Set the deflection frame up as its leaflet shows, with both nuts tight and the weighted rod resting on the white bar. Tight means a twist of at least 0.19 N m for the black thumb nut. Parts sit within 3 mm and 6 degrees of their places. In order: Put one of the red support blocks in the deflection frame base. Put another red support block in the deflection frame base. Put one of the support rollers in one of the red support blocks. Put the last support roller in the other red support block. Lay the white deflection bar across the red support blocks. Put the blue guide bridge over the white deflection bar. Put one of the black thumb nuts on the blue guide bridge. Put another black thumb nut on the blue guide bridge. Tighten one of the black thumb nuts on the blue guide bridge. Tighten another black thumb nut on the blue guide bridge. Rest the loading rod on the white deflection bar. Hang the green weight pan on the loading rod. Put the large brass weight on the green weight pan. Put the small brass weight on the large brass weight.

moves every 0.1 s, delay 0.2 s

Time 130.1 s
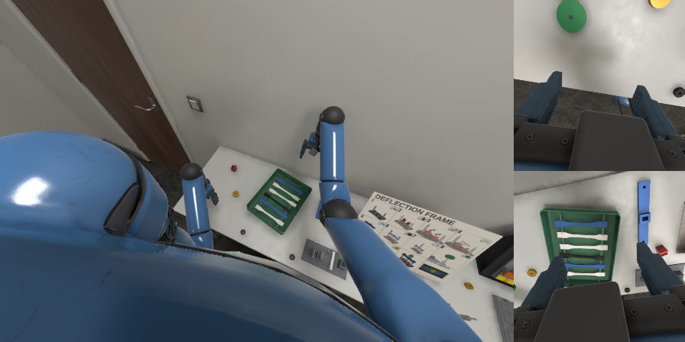C557 R564657367500600500591500459094e559623291 L441694337499600500591501459094e458654262 E524557

E465496
E437492
E418490
E420490
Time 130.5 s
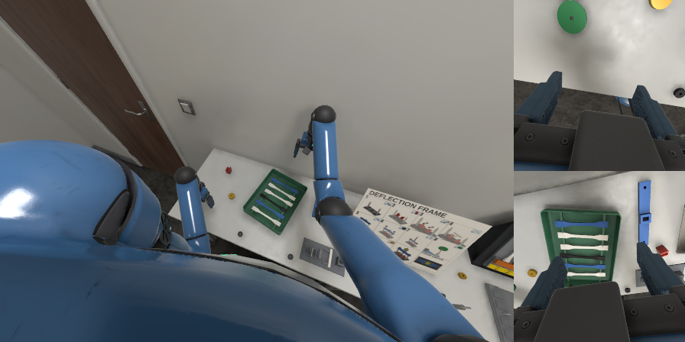C556 R547657373500600500596500470094e552624298 L429695329499600500596501471094e455654256 E517556

E444493
hold
hold
hold
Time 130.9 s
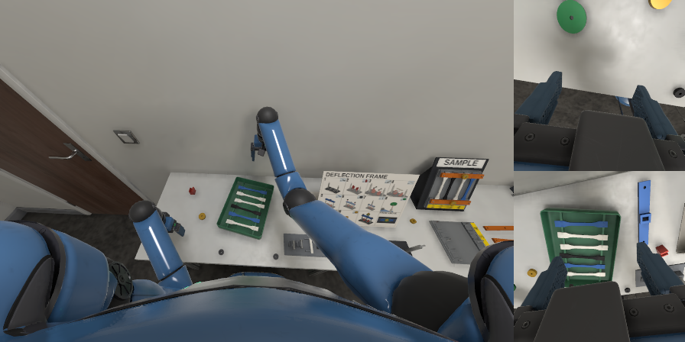C554 R506658380500600500600500499094e532624309 L405695305499600500600501499094e451655241 E500554

hold
hold
hold
R504503497504499501460
R509507494508498503460
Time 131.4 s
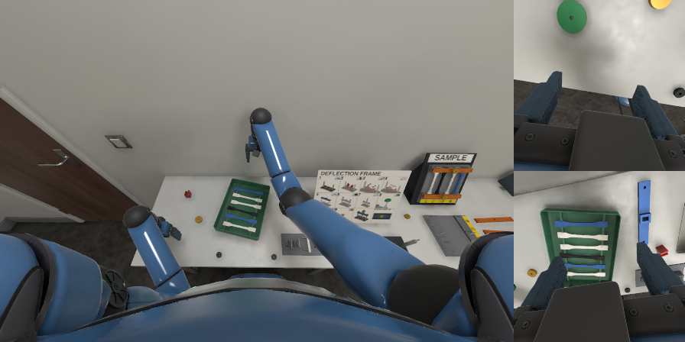C554 R505658380500600500600500499094e531624309 L405695304499600500600501499094e450655241 E500554

R514511490511498504460
R518514487513497504500
R525520479510495502466
R532525473505494499500
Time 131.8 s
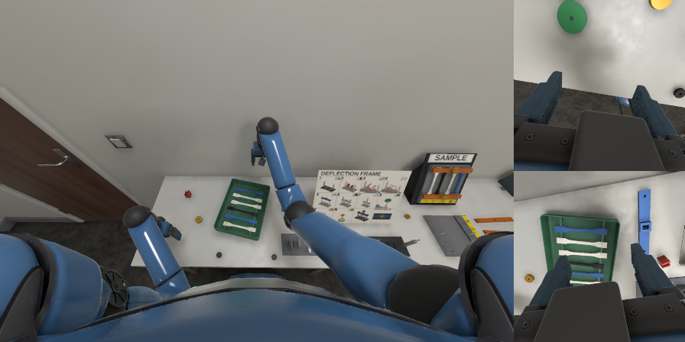C554 R511662376495599516600505503065e537636297 L405695304500600500600500499094e450655241 E500554

R535527470502494498500
R535528470500494497500
R535529469497494497500
R535528469495494496500
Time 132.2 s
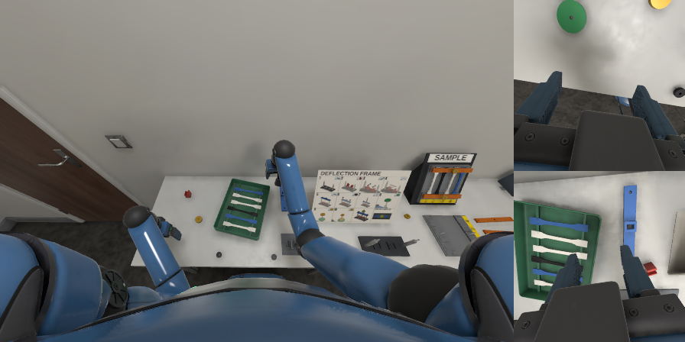C554 R526674364495598520599502513046e546648280 L405695304500600500600500499094e450655241 E500554

R535529469494494496500
R535530468493494497500
R534531468490494497500
R532532470488494497500
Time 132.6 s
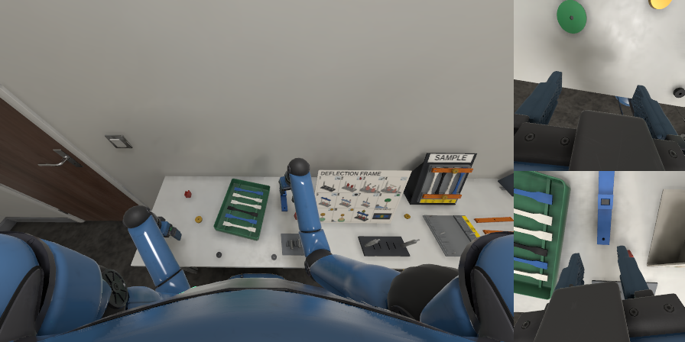C554 R541687349498599511597499522046e552652267 L405695304500600500600500499094e450655241 E500554

R528532474492495498500
R522531480498496499500
R514527488500497500500
R506520494
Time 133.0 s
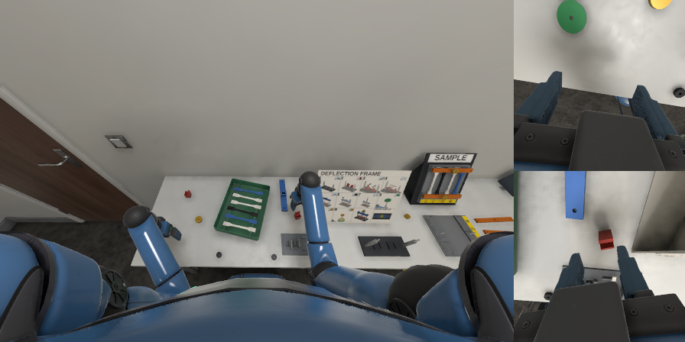C554 R554703337500600500595500531046e555654258 L405695304499600500600501499094e450655241 E500554

R502511498
hold
hold
hold
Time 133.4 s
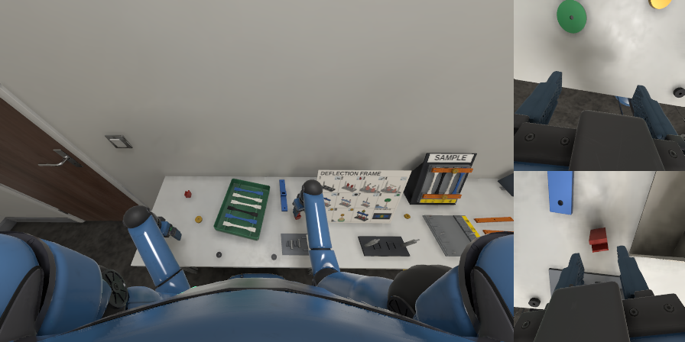C554 R555707336500600500595500531046e555655257 L405695304499600500600501499094e450655241 E500554

R500507501500501500500
R500516501500502500500
R500520500
R500521500
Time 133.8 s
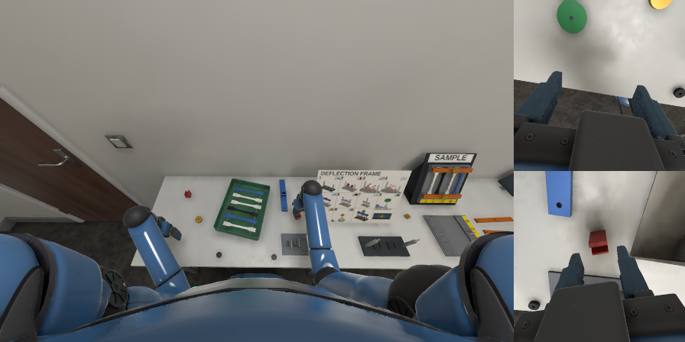C554 R555712337500600500596500530046e555654257 L405695304499600500600501499094e450655241 E500554

R500518500
R500512500
R500505500
hold
